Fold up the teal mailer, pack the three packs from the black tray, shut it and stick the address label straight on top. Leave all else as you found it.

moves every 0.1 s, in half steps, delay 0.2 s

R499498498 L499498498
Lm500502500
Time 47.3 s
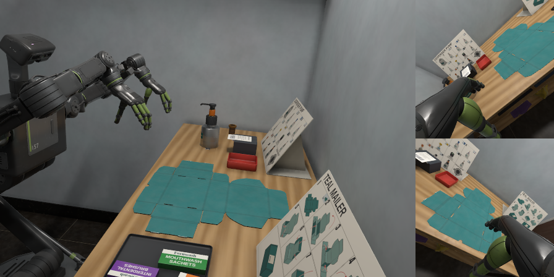C519 R443588532500600500598500479096t515488623i521606624m504606625r487607622l472604602e399555464 L449597624500600500402500520096t515512623i521394624m504394625r487393622l472396602e378589672

Li498500500m500519499r500511501l500502501
Li496500500m500544485r500542494l502524507
Li495500500m502555462r502563467l506554496
Lm502541456r503551448l507561468
Li498500500m502518469l505539455
Ll501511465
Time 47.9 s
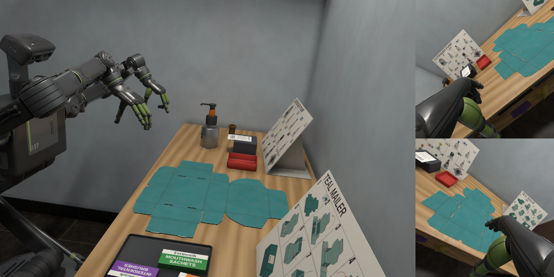C519 R443588532500600500598500479096t515488623i521606624m504606625r487607622l472604602e399555464 L449597624500600500402500520073t515512623i516395624m505452591r489457591l477450598e378589672

Lm500501494l500499484
Lm500500495r500499495l500499494
Rm500498500 Ll501500497
Ri498500500m500481499r500489501l500498501
Ri496500500m500456485r500458494l502476507 Lr500500499
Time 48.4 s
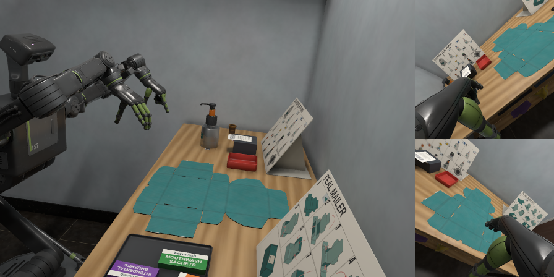C519 R443588532500600500598500479096t515488623i521606624m504606625r487607622l472604602e399555464 L449597624500600500402500520072t515512623i515395624m506456575r490460567l479461561e378589672

Ri495500500m502445462r502437467l506446496
Rm502459456r503449447l507439468
Ri498500500m502482469r502476457l505461455
Rl501488464
Rm500499494r500500496l500500486
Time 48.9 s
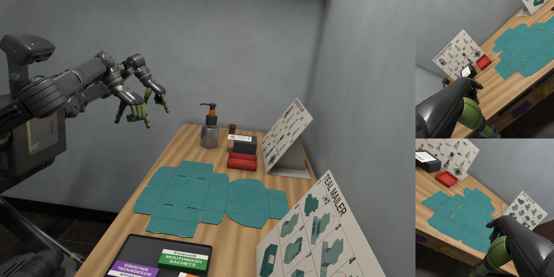C519 R443588532500600500598500479071t515488623i516604624m506544581r490539574l479538577e399555464 L449597624500600500402500520072t515512623i515395624m506456574r490460566l479461560e378589672

Rm500500495r500500498l501500497
R497496499r500500498l501500498 L499494498
R497488499r500500498e501488502 L499486498e500492500
R498476496r500500498e501476502 L496476497e500482500
R498466496r500500498l500501499e500466500 L496466497e500472500
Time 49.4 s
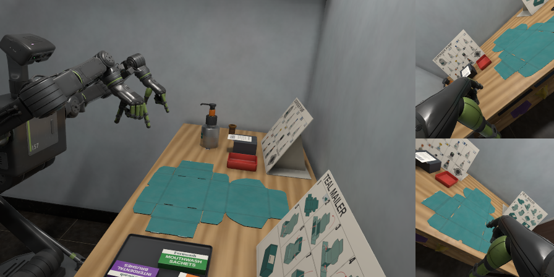C519 R443587532500600500598500479072t515488623i516605624m506544574r490539569l479538562e399554465 L449596624500600500402500520072t515512623i515395624m506456574r490460566l479461560e378587671

R499458498e501462502 L499458498e500462500
R499448498r500501499l500501499e500456504 L499448498e500452500
R499448498r500501499e498454505 L499446498e500450500
R497454499e499456503 L499452498e500458500
R497458499e501458502 L499456498e500462500
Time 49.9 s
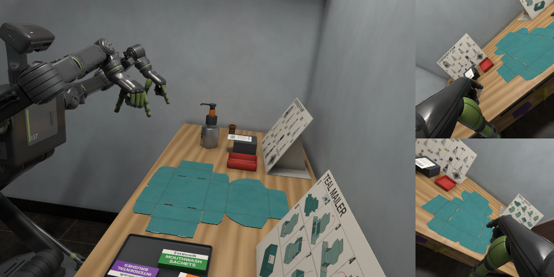C519 R443575532500600500598500479072t515488623i516605624m506544574r490540567l479539560e399543465 L449584624500600500402500520072t515512623i515395624m506456574r490460566l479461560e377576671

R499456498e501458502 L499456498e500460500
R498458496e501458502 L498458496e500464500
R496458497e501458502 L496456497e500462500
R497456499e501458502 L496454497e500462500
R497456499e501458502 L497454499e500460500
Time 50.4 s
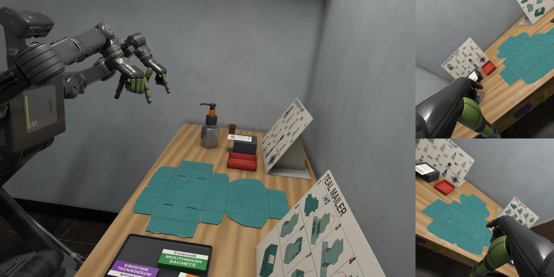C519 R443564532500600500598500479072t515488623i516605624m506544574r490540567l479539560e399531465 L449573623500600500402500520072t515512623i515395624m506456574r490460566l479461560e377564671

R497456499e501458502 L499456498e500460500
R498456496e501458502 L499454498e500460500
R498456496e501458502 L496456497e500462500
R496456497e499456503 L496454497e500462500
R497458499e501458502 L496458497e500464500
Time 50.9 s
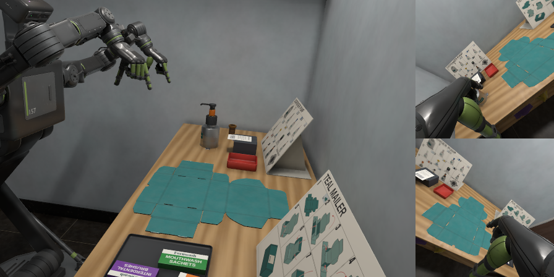C519 R443553532500600500598500479072t515488623i516605624m506544574r490540567l479539560e399522465 L449562624500600500402500520072t515512623i515395624m506456574r490460566l479461560e377554671

R497456499e501458502 L497456499e500462500
R497458499e501460502 L499456498e502464499
R496458497e501460502 L497458499e500462500
R496462497e503462501 L496464497e501468502
R496472497e503466501 L496470497e503478501
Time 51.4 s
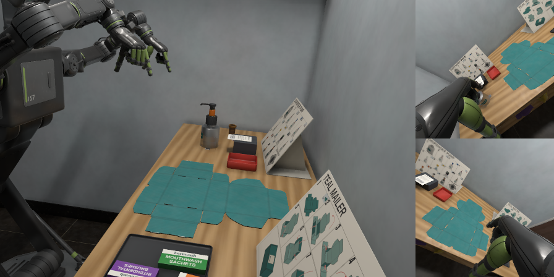C519 R443541532500600500598500479072t515488623i516605624m506544574r490540567l479539560e399508465 L449550624500600500402500520072t515512623i515395624m506456574r490460566l479461560e377541671

R496482497e503478501 L496482497e503488501
hold
R497496499
L497496499
hold
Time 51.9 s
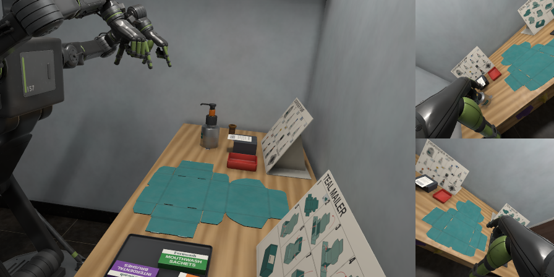C519 R443537532500600500598500479072t515488623i516605624m506544574r490540567l479539560e399504464 L449546623500600500402500520072t515512623i515395624m506456574r490460566l479461560e378538672

hold
B501500501
B509501503
B521503507
B532506512
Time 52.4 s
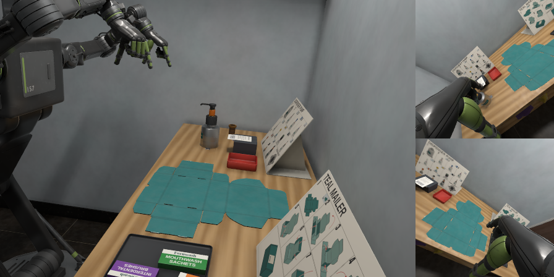C519 R444537532500600500598500479072t515488623i516605624m506544574r490540567l479539560e401504464 L449545624500600500402500520072t515512623i515395624m506456574r490460566l479461560e379537672

B541508515
B547508517
B549508518
B547508518
B541507516
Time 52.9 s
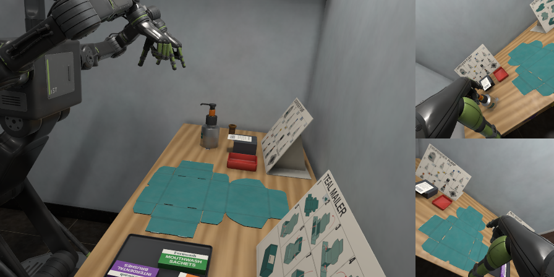C519 R469537538499600500599501485072t515488623i516605624m506544574r490540567l479539560e428504468 L469546630500600500401500514072t515512623i515395624m506456574r490460566l479461560e394538673

B532506512
B521504508
hold
hold
hold
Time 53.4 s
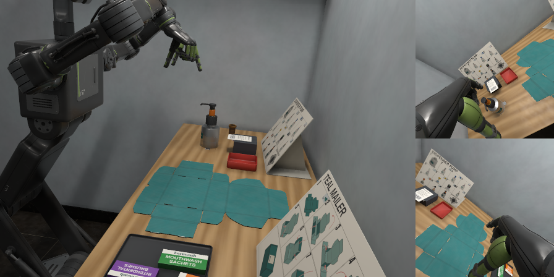C519 R484537543499600500599501489072t515488623i516605624m506544574r490540567l479539560e446503471 L481546635500600500401500510072t515512623i515395624m506456574r490460566l479461560e404538675

hold
hold
hold
hold
hold
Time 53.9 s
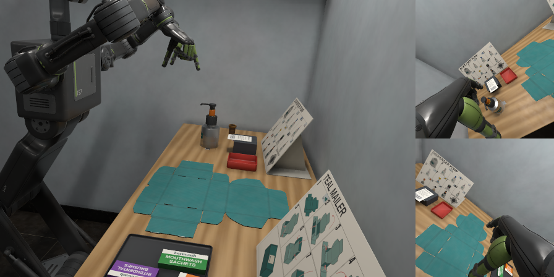C519 R482537542500600500599500489072t515488623i516605624m506544574r490540567l479539560e446504471 L479546634500600500401500510072t515512623i515395624m506456574r490460566l479461560e403537675

hold
R494498497 L494496497
L499502498
L504510503499496503500
L504522507498494505500
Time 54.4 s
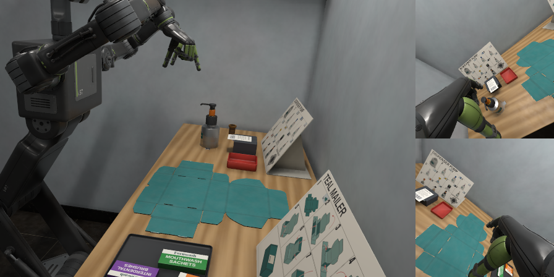C519 R482537543500600500599500489072t515488623i516605624m506544574r490540567l479539560e446504471 L479546634500600500401500510072t515512623i515395624m506456574r490460566l479461560e403538675

L505534509498492505500
L506546508497488506500
L507558510496484509500
L508572507497484511500e516554496
L510586502498484513500e517562493
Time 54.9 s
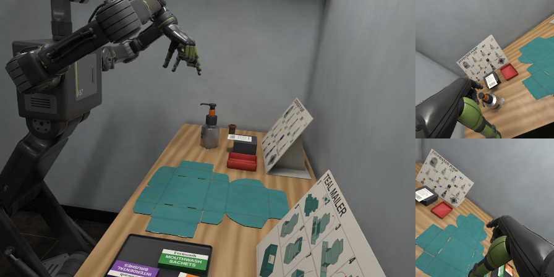C519 R483537543500600500599500489072t515488623i516605624m506544574r490540567l479539560e446504471 L482557637494600496400494500072t515512623i515395624m506456574r490460566l479461560e405545675

L512596493499484514500e521562489
L510608485501484515500e525570482
L510614472503486514500e529578478
L507620458506488515500e532578472
R496496497 L501620443507492514500e535580463
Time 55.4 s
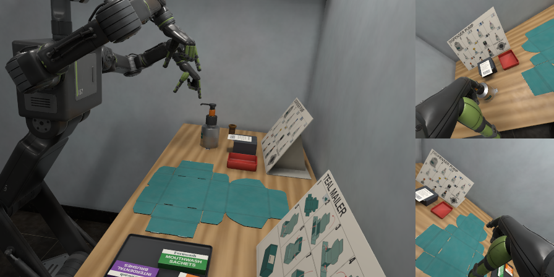C519 R483537543500600500599500489072t515488623i516605624m506544574r490540567l479539560e446504471 L485586635480598494403480486072t515512623i515394624m506456574r490460566l479461560e411564671

L499618426508494511500e537582454
L498612411509498509500
L492600395509502504500
L489586384511504499500
L485572372511508494500e541566424
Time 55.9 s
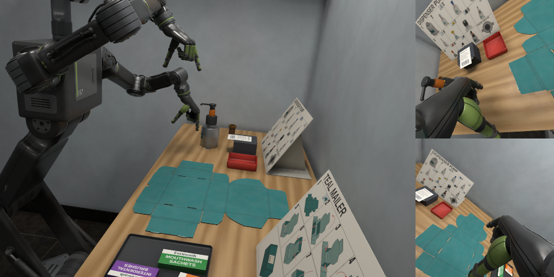C519 R483537543500600500599500489072t515488623i516605624m506544574r490540567l479539560e446504471 L485615617470595499407471480072t515512623i515394624m506456574r490460566l479461560e419581661

L482556367511510490500e540556422
L477540363508512485500e539548419
L475524362506514481500e535542416
R497498499 L469510360502516478500e534536414
L464496367499516476500e529528417
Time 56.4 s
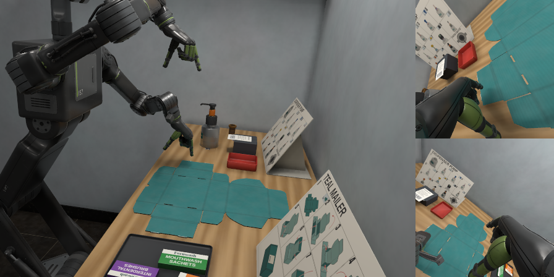C519 R483537543500600500599500489072t515488623i516605624m506544574r490540567l479539560e446504471 L481632582479597511403481486072t515512623i515394624m506456574r490460566l479461560e430598641

L462486373497516472500e525522419
L459478384494514472500e522516423
L458474395490514473500e519512429
L458470407490514476500e516508435
L460470419491512478500e512502442
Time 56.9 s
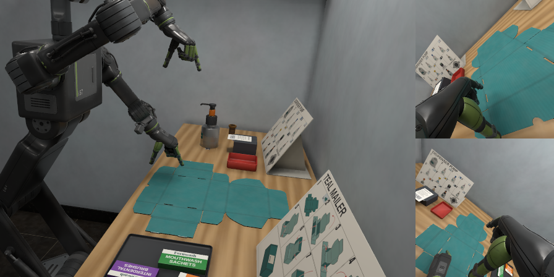C519 R483537542500600500599500489072t515488623i516605624m506544574r490540567l479539560e446504471 L472630547505599510400505500072t515512623i515394624m506456574r490460566l479461560e437606617

L462470432490512481500e510500450
L467472445492510484500e506500461
L471478459493508486500e504500469
L480482470493506490500e504498478
L486490482495504496500e502498487
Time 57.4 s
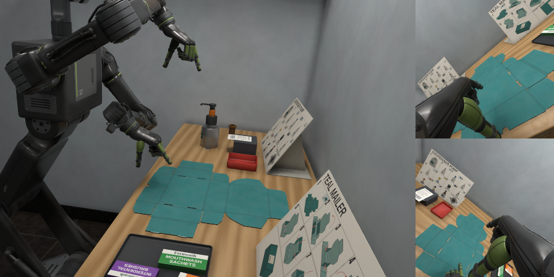C519 R483537542500600500599500489072t515488623i516605624m506544574r490540567l479539560e446504471 L463622527526597499404526510072t515512623i515394624m506456574r490460566l479461560e441607600

L493494495
hold
L498498501
hold
hold
hold
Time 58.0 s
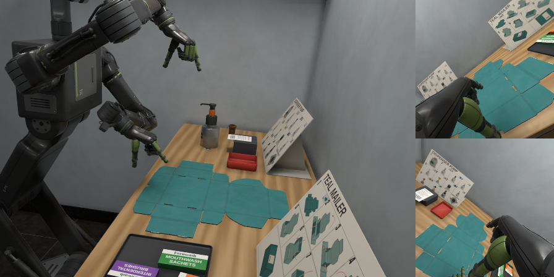C519 R483537542500600500599500489072t515488623i516605624m506544574r490540567l479539560e446504471 L461620524528596497405528511072t515512623i515394624m506456574r490460566l479461560e441606599

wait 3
L497496499
R496500502501500502500
R492504506505498504500 L498498501
R487508514509494509500e502506495
R482512518514492513500e502508490
R479516525518490518500e503512489
R473518530522488520500e507516487
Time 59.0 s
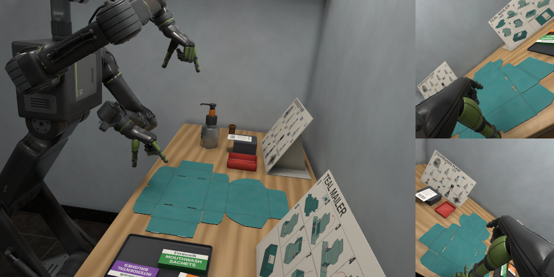C519 R481539545495600505599506492072t515488623i515605624m506544574r490540567l479539560e446505470 L461620524528596497405528511072t515512623i515394624m506456574r490460566l479461560e441606599

R465516537528488524500e507518483
R458512540534486530500e506520481
R454508545538486534500e506524481
R448498548545488538500e507528478
R445484549549492542500e507532474
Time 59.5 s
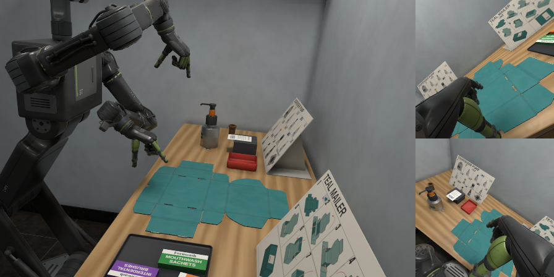C519 R472543555471592527596528508072t515488623i515606624m506544574r490540567l479539560e448510466 L461620524528596497405528511072t515512623i515394624m506456574r490460566l479461560e441606599

R446470547553494544500e505530475
R451454544556498547500e505536470
R460436539561502551500e505540470
R473420530566508556500e501540468
R491410518567514559500e500546466
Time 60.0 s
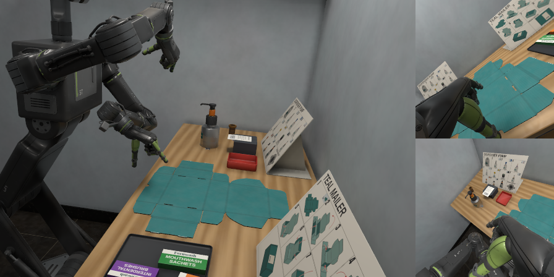C519 R457534570439550561577554534072t515488623i515606624m506544574r490540567l479539560e449518459 L461620524528596497405528511072t515512623i515394624m506456574r490460566l479461560e441606599

R516402505568520564500e498546467
R544400488568526568500e497546468
R569410473564532570500e495546469
R594426455559538573500e493546470
R618448436554542578500e490548469
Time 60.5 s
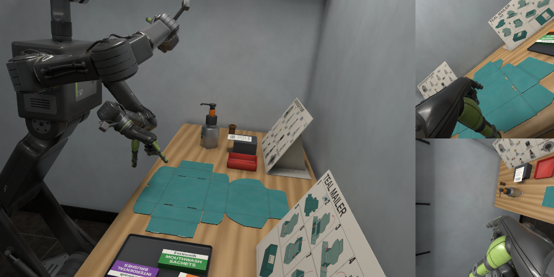C519 R460509573443476579554561558072t515488623i515606624m506544574r490540567l479539560e448527452 L461620524528596497405528511072t515512623i515394624m506456574r490460566l479461560e441607599

R632478421551546579500e489548470
R641514408544552583500
R639554399537554587500
R626588395530552586500e484548470
R603612396521552582500e482540474
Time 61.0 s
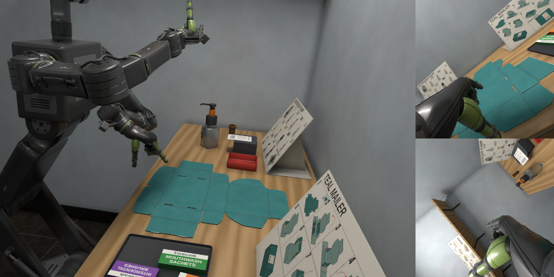C519 R495497553515422561536561570072t515488623i515606624m506544574r490540567l479539560e445538443 L461620524528596497405528511072t515512623i515394624m506456574r490460566l479461560e441607599

R570612406501550567500e482526478
R539600420482546552500e487514484 Le500496500
R524598429474538550500e490512489
R517626434482532564500e496520497 Le501506497
R509638441498530578500e502522504 L498494501499500498500
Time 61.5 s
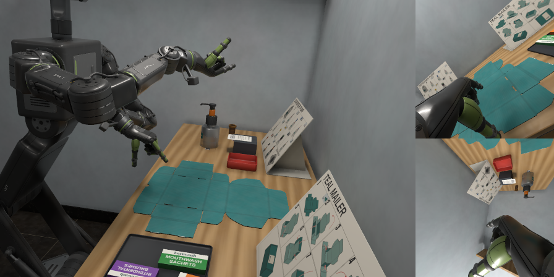C519 R523529523586455526523577559072t515488623i515606624m506544574r490540567l479539560e439548436 L461621524528596497405528511072t515512623i515394624m506456574r490460566l479461560e441606599

R502666452519534592500e506540511
R492664468542542597500
R483658484553548596500
R473638496552550586500
R463620506546548578500
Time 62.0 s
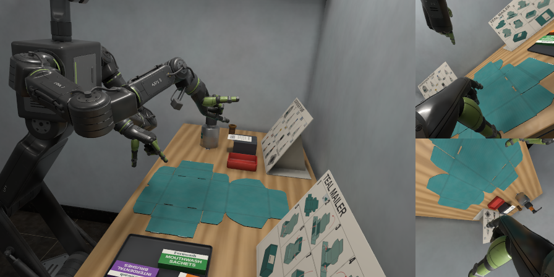C519 R524574508595532496480566573072t515488623i515606624m506544574r490540567l479539560e441559439 L461620524528596497405528511072t515512623i515394624m506456574r490460566l479461560e441606599

R455606510539546574500
R455588513532542569500
R456572514528538562500
R457560516524532553500
R460548514518528547500
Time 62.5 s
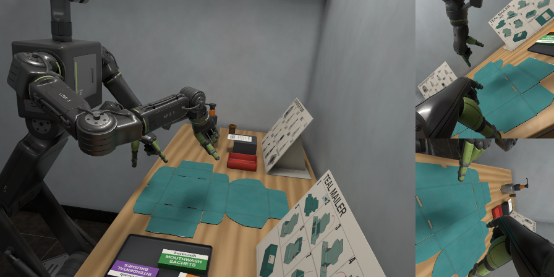C519 R513605509551585488486522597072t515488623i515606624m506544574r490540567l479539560e441568443 L461620524528596497405528511072t515512623i515394624m506456574r490460566l479461560e441606599

R466536513515524542500
R473526512513518534500
R478520509509514525500
R484512508504510516500
R491504505502504508500
